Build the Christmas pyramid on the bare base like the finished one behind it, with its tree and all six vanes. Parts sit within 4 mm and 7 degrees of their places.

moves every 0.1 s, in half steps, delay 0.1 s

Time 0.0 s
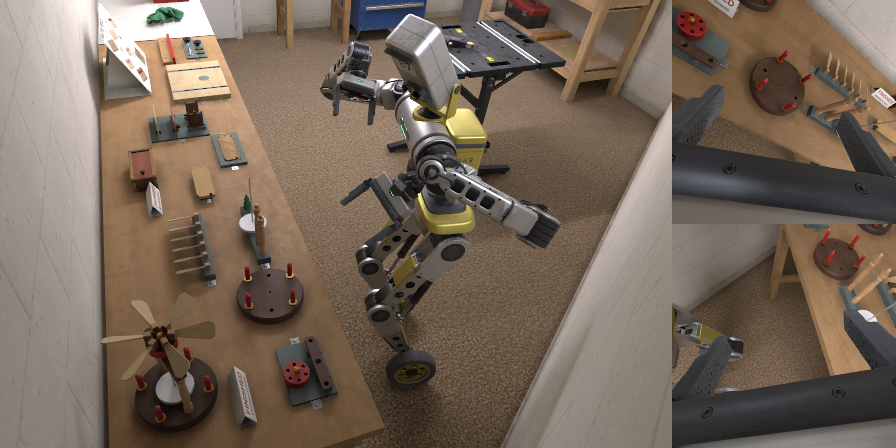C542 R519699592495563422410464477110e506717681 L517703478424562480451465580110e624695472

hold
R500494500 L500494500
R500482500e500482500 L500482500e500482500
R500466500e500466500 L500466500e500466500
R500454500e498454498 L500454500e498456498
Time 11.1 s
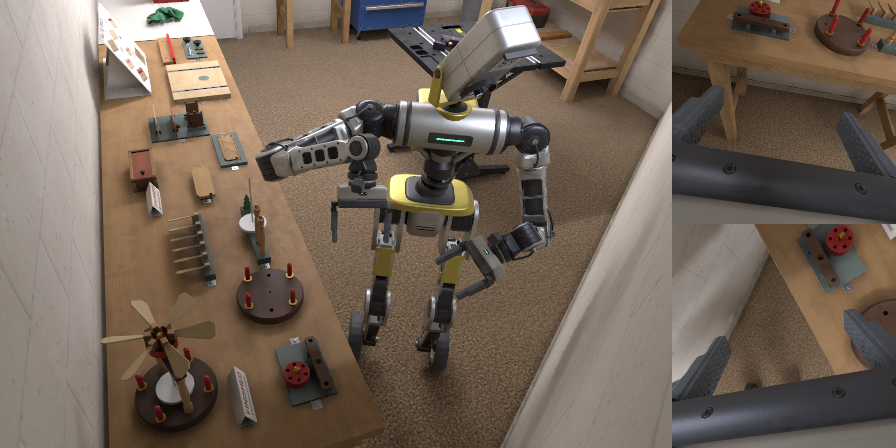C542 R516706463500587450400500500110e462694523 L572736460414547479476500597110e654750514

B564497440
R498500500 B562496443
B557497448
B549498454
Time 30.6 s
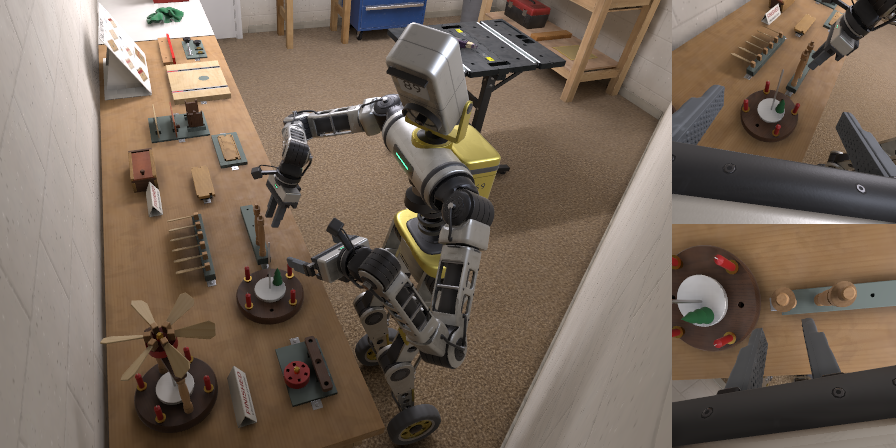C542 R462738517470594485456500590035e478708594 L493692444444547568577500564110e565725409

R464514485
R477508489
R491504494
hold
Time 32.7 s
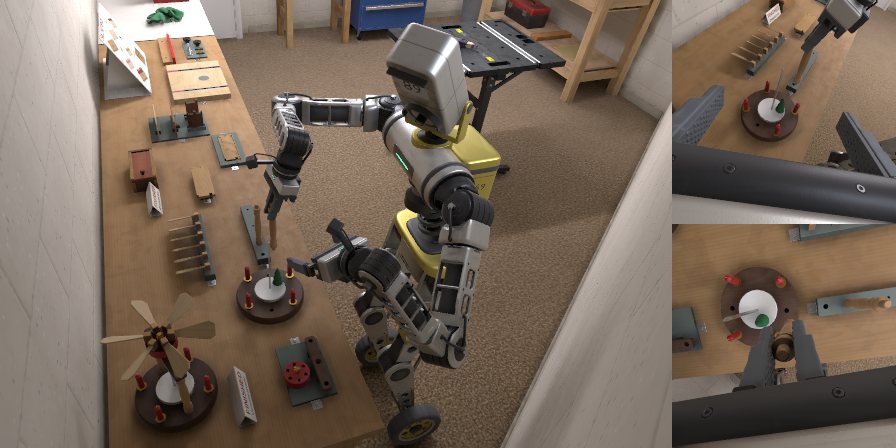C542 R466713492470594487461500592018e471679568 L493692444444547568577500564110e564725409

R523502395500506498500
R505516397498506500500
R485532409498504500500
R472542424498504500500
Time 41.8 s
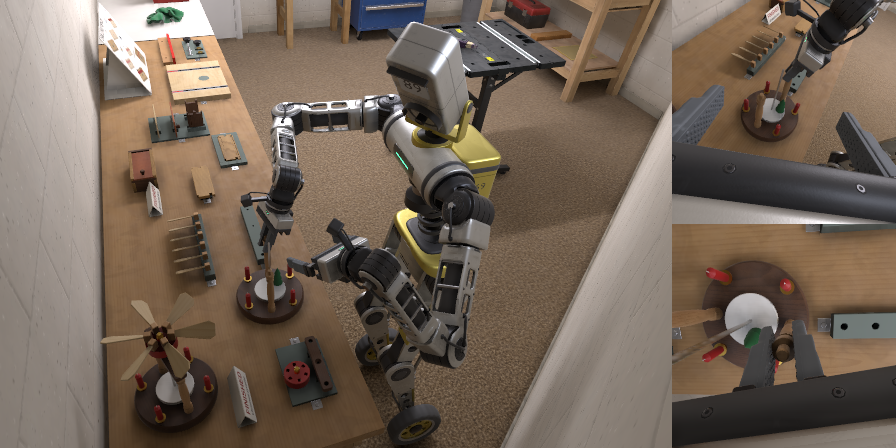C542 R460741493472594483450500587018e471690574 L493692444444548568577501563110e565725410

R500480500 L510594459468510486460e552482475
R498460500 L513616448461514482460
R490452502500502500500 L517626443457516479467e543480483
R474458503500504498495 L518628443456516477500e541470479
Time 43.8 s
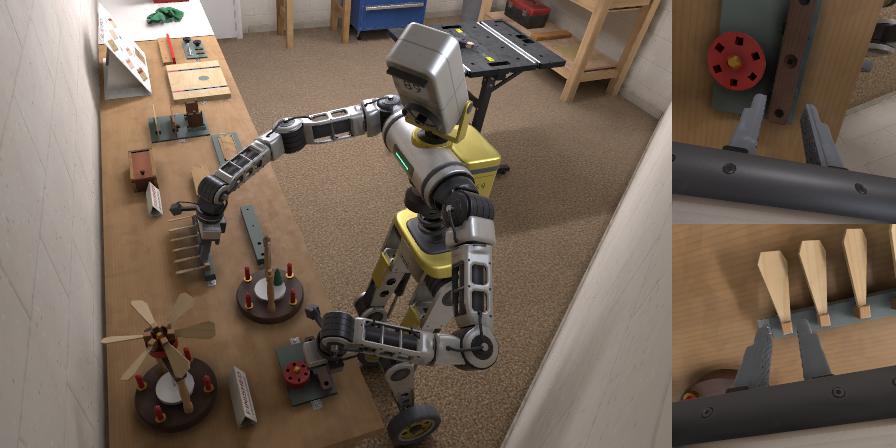C542 R417753498478597492467500594025e473694559 L502757414492597523594500533035e577719403

L500530500498500498500
L498542502
L499546504
L499536506
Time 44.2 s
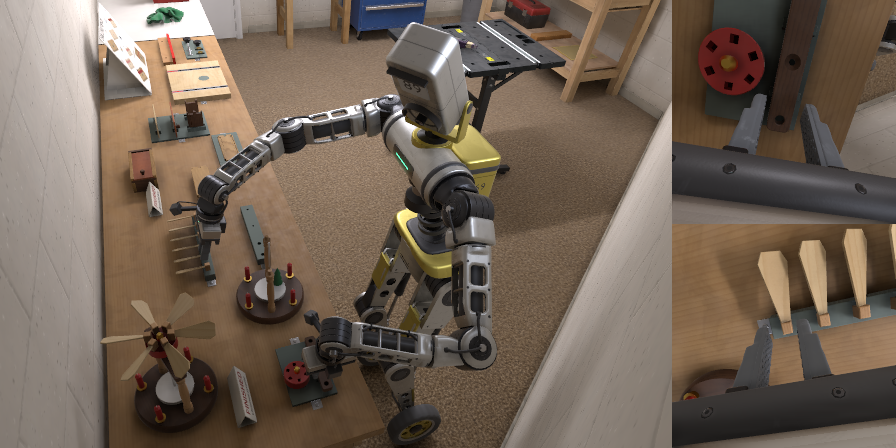C542 R417753498478597492467500594025e473694559 L502765415493597522594499533035e578721405

L499524504
L498514502
L498510502
hold
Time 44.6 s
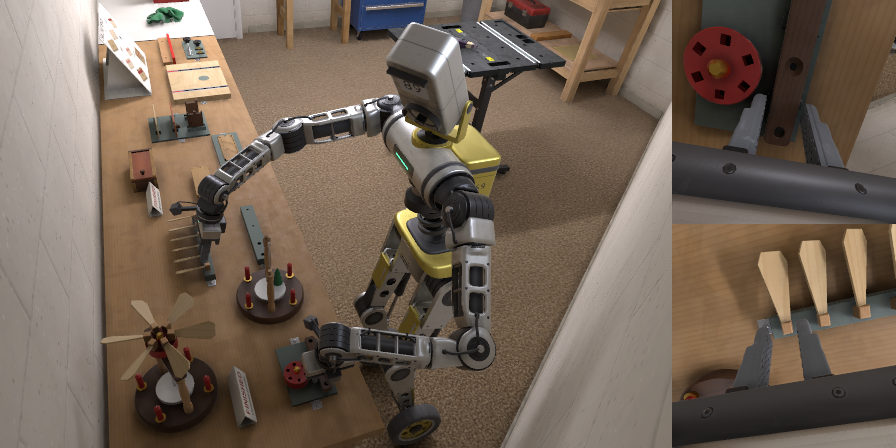C542 R417753498478597492467500594025e473694559 L502769415493597522594500533035e578723406

L500500500500498500465
hold
hold
L500500500
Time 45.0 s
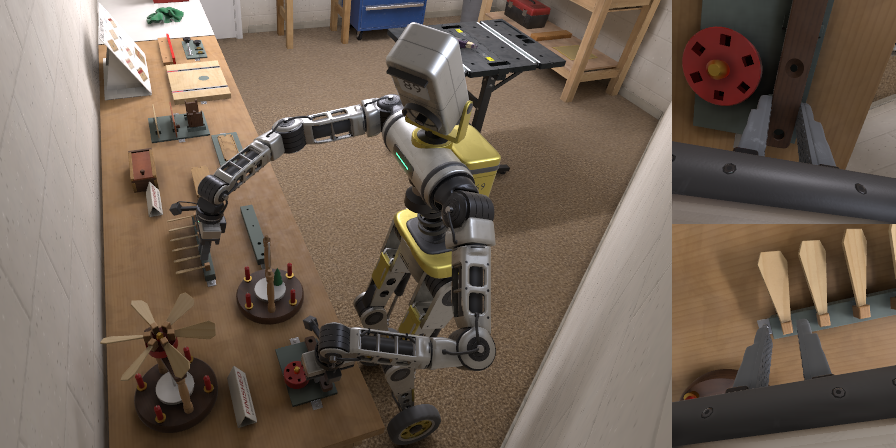C542 R417753498478597492467500594025e473694559 L502769416493597522594499534025e578723406

L500498500
L498486500
L497468503
L489444515500502500500
L482424528500506500500
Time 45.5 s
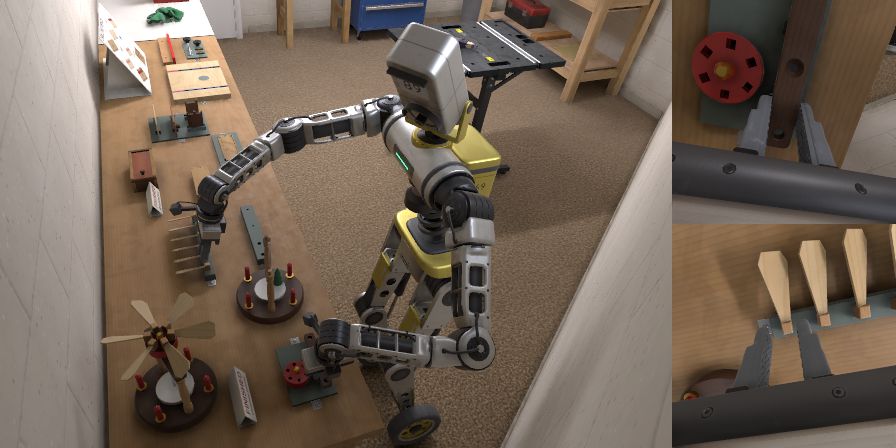C542 R417753498478597492467500594025e473694559 L502764416493597522594500534025e577722405

L472410543500508500500e454466485
L466402552502508500500e446444477
L463400555502506500500e438432478
L461400555502508502500e435430485
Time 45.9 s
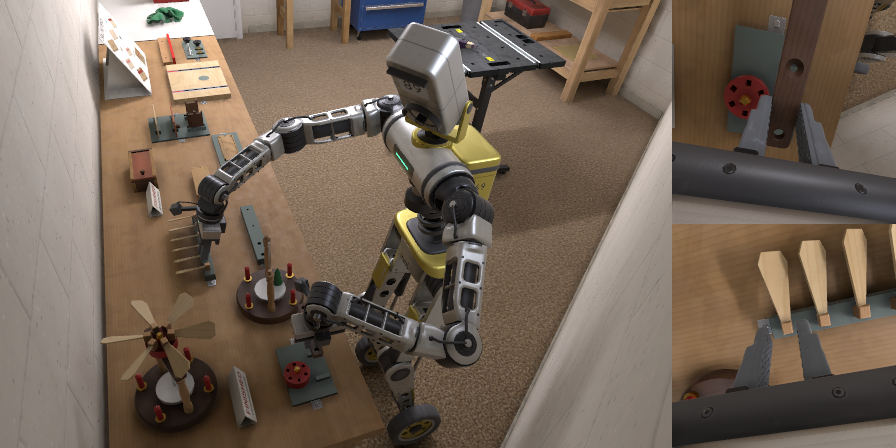C542 R417753498478597492467500594025e473694559 L495744425494597523596500528025e568715402

L461400555500508502500e433424492
L461402557500508500500e433424500
L460414560502506500500e434426508
L458430564502506502500e436442518
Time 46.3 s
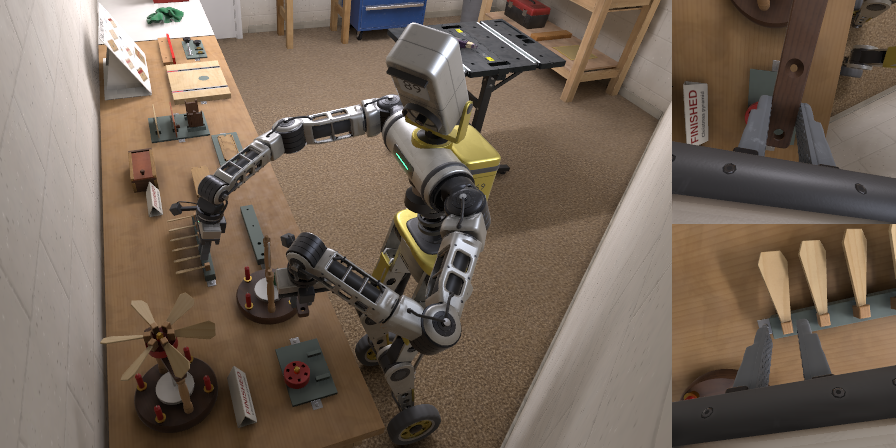C542 R417753497478597492467500594025e473694559 L487724437495597523597500523025e554699400

L456454571500506502500e433456529
L455474577500506500500e436468534
L454492581500506500500e433480543
L452502584
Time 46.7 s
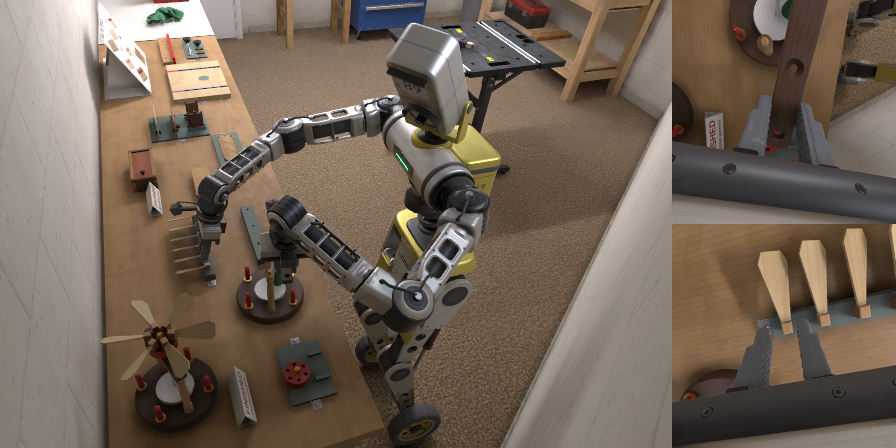C542 R417753498478597492467500594025e473694559 L477715453496597523598499519025e539689406

L457508577500504502500
L463510565500504502500
L477512544
L487510523
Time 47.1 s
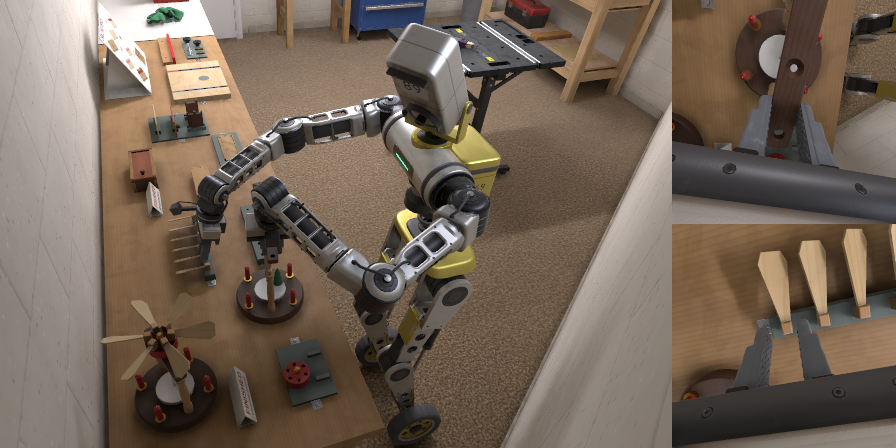C542 R417753498478597492467500594025e473694559 L468717468497597523599500516025e527688416

L495506507
hold
L500500500
hold
L500500500
L500506500
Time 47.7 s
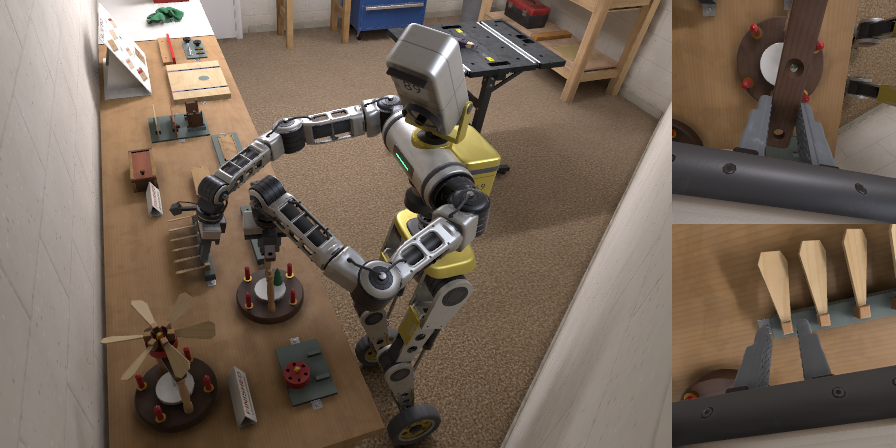C542 R417753498478597492467500594025e473694559 L467718470496597524599500516025e525689418

L500512500
L500514500
L500514500
L500518500
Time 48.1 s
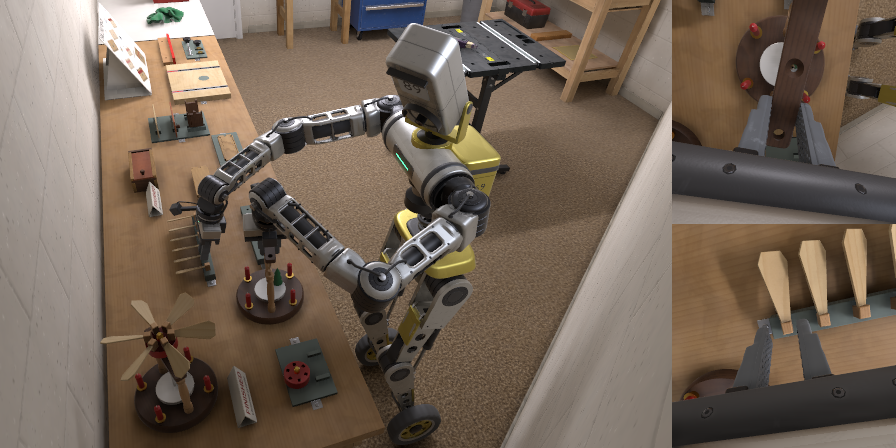C542 R417753498478597492467500594025e473694560 L467720470496597524599500516025e525690418

L500522500
L498522498
L497522497
L497520497
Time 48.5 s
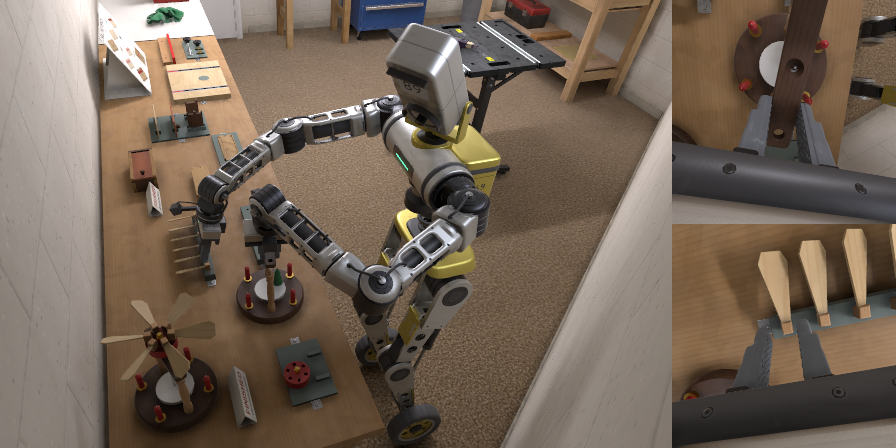C542 R417753498478597492467500594025e473694560 L467724470496597524599500516025e526692418

L498516498
L498508500
hold
L500500500
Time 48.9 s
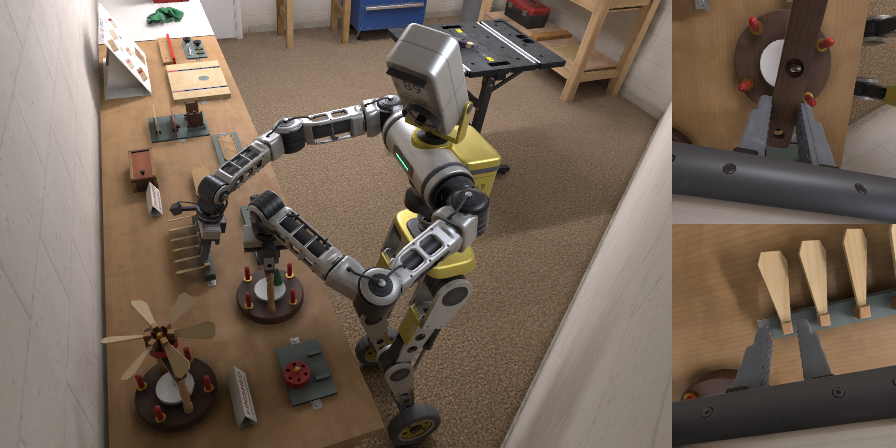C542 R417753498478597492467500594025e473694560 L466728469496597524599500516025e526694417

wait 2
L500502500
hold
L500504500
L500508500
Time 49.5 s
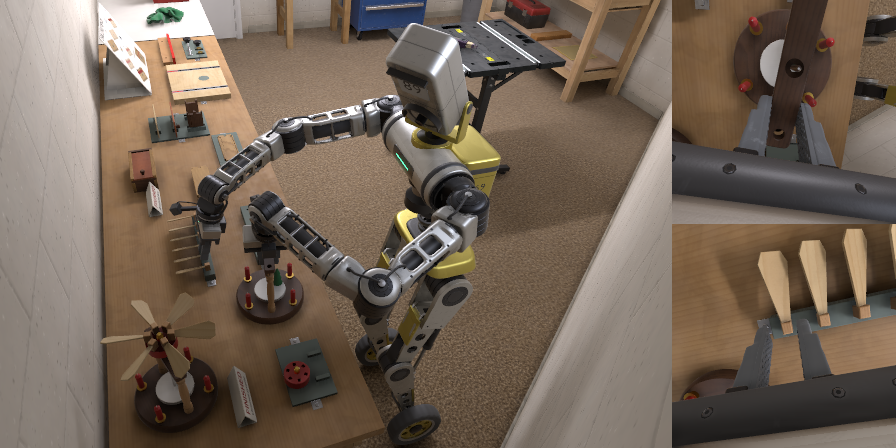C542 R417753498478597492467500594025e473694560 L466728469496597524599500516025e526694417

L500510500
L500510500
L500512500
L500514500
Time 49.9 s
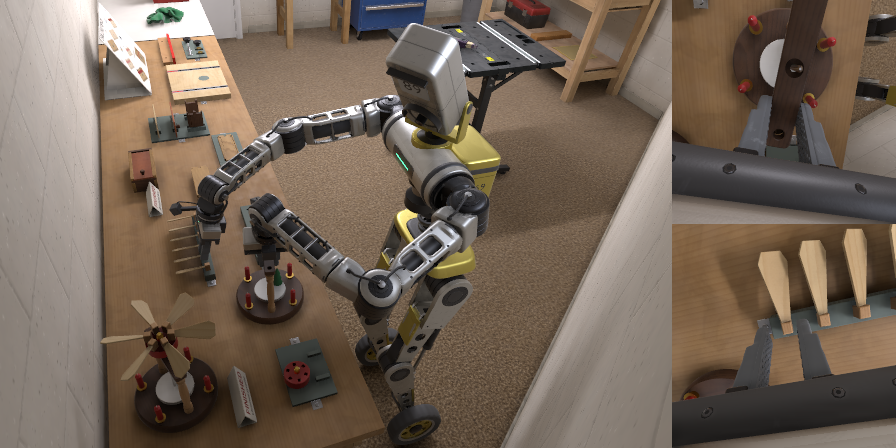C542 R417753498478597492467500594025e473694560 L466730469496597524599500516025e526695417

L500510500
L500508500
hold
hold
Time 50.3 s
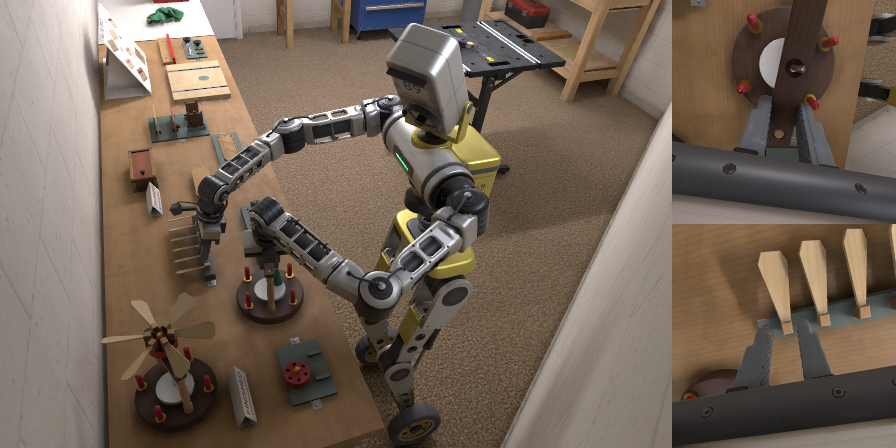C542 R417753498478597492467500594025e473694560 L466732469496597524599500516025e527696417

L500502500500500500511
hold
hold
hold
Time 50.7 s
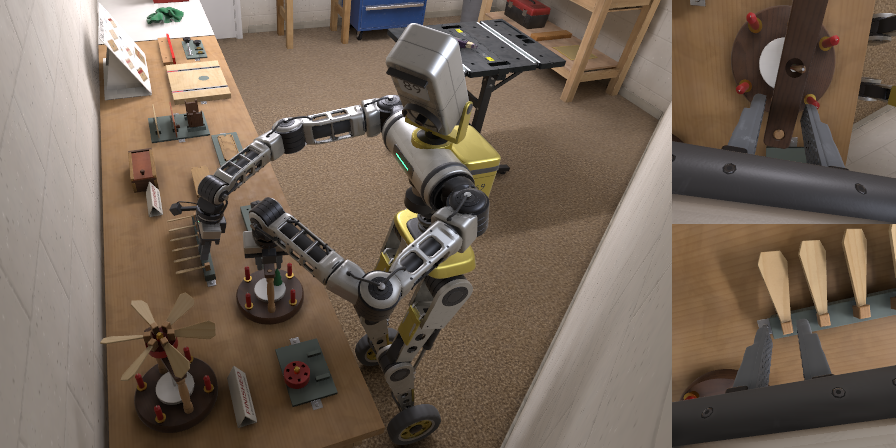C542 R417753498478597492467500594025e473694560 L466733469496597523599500516036e527696417

L500496500
L500484500
L502470498500502500500
L508462488497512505500
L515464472492524512540
